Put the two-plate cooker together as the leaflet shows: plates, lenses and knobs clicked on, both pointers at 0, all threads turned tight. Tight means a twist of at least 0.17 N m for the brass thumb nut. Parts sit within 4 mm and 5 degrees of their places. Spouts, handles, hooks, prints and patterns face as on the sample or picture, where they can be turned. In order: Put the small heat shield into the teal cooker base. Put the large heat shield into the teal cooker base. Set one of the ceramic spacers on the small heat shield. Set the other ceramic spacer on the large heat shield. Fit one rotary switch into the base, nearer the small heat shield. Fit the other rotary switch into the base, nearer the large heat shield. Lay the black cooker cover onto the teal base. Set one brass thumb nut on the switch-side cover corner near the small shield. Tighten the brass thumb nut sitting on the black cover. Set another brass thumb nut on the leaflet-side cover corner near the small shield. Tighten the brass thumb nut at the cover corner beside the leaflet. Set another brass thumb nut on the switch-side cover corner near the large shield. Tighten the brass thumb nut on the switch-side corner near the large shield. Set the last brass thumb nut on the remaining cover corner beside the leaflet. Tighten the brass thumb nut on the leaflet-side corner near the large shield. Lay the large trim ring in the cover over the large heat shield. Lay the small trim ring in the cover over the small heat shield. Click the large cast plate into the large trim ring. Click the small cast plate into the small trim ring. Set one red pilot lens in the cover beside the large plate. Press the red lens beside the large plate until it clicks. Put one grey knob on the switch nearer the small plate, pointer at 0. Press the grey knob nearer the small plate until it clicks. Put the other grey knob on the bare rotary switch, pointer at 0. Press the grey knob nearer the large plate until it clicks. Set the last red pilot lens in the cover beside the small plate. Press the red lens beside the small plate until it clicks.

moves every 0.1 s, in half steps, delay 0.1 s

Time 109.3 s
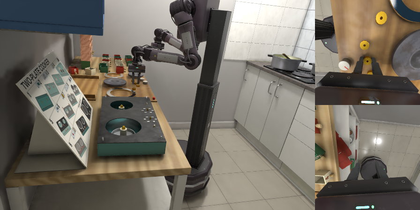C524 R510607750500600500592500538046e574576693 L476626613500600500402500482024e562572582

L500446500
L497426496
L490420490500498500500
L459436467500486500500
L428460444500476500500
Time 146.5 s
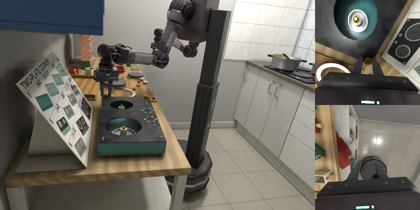C524 R510607750500600500592500538046e574576693 L446612513499600500414499448028e512572574

L492500500
L509496470
L526498454
L528498466
L520498496
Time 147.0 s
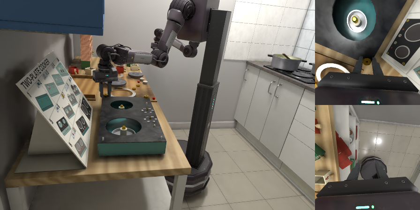C524 R510607751500600500592500538046e574576693 L447612509500600500414501448028e511570571

L498500531
L477498549
L476498537
L487496505
L509496470
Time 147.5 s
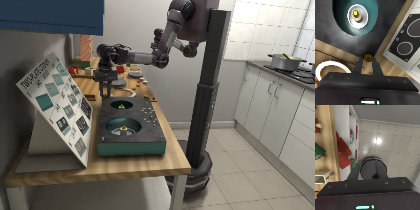C524 R510607750500600500592500538046e574576693 L445612514500600500414500448027e512572574

L528500454
L528500466
L518500497
L498498531
L479496549
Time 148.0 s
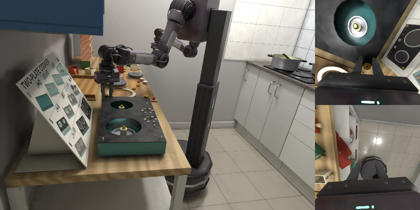C524 R510607750500600500592500538046e574576693 L449612508500600501414500448027e512571572

L476496537
L487496505
L508496468
L528500452
L526498467
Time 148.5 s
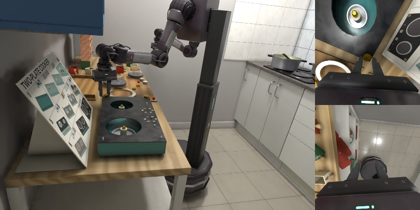C524 R510607751500600500592500538046e574576693 L446612512501600500414501448027e511571572

L518498497
L498500531
L478498547
L478496535
L487496505
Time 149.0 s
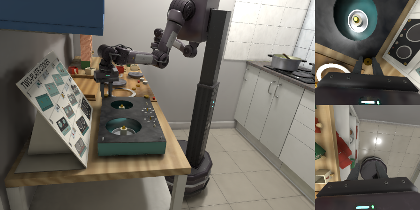C524 R510607750500600500592500538046e574576693 L447612513500600500414500448027e512572574

L507498470
L526500452
L526498465
L517498495
L498500531
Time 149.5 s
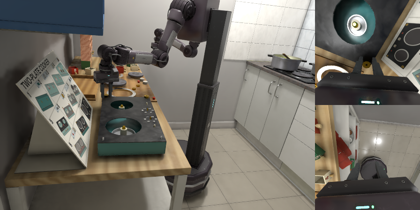C524 R510607750500600500592500538046e574576693 L449612508500600500414500448027e511570571

L479496549
L478496533500500500500
L486496503
L508498468
L526500452
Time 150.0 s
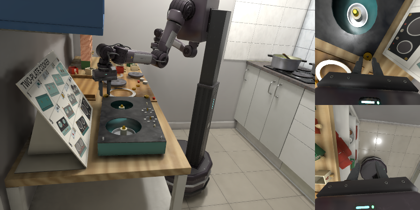C524 R510607751500600500592500538046e574576693 L445612514500600500415500448027e511571573

L526500467
L517498495
L497498529
L479496549
L478498535
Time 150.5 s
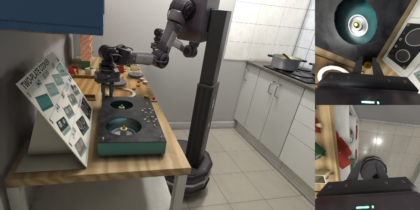C524 R510607750500600500592500538046e574576693 L448612510500600500415500448028e512571573

L487496505
L503496483
L518500478
L515498481
L507498493
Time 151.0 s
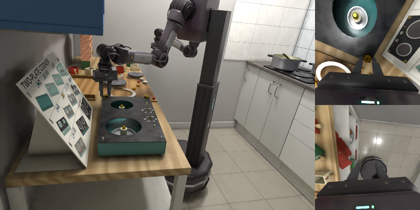C524 R510607750500600500592500538046e574576693 L446612512500600500415500448027e511571573

hold
hold
hold
hold
L507500505
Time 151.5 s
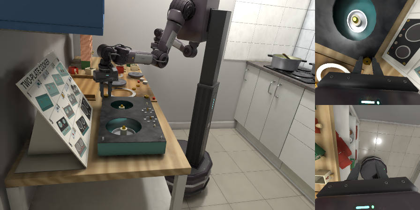C524 R510607750500600500592500538046e574576693 L447612511500600500415500448027e511571573

L510500510
L502498520
L493498526
L489496518
L491496498
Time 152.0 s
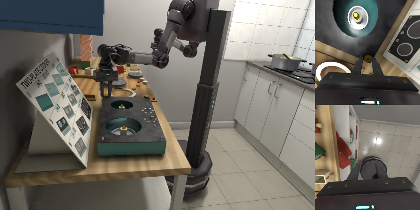C524 R510607750500600500592500538046e574576693 L446612514500600500415500448027e512572575

L507498470
L526500452
L529500462
L521498492
L498498531
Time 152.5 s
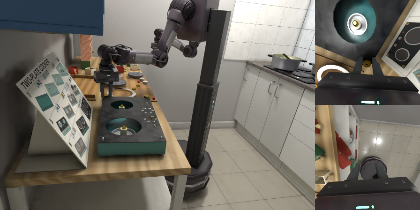C524 R510607750500600500592500538046e574576693 L449612508500600500415500448027e511571572

L477496549
L475498539
L485498509
L505498475
L524498455
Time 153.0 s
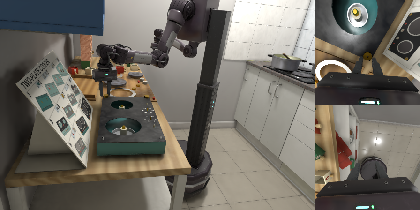C524 R510607751500600500592500538046e574576693 L445612514500600500415500448027e511571574

L530498464
L521500492
L499500527
L482496544
L478498535
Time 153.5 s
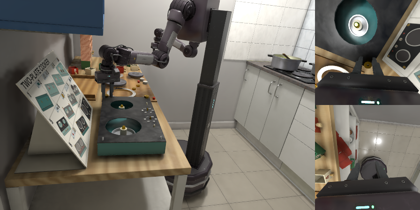C524 R510607749500600500592500538046e574576693 L449612510500600500415500448027e512571573

L486498511
L502498487
L517498481
L515498485
hold
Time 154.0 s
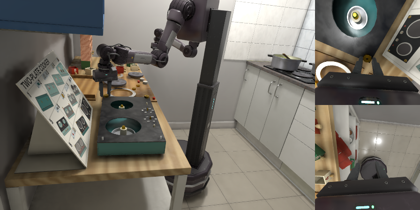C524 R510607751500600500592500538046e574576693 L446612512500600500415500448027e511571573

hold
L503498504
hold
hold
L504498499500500500487
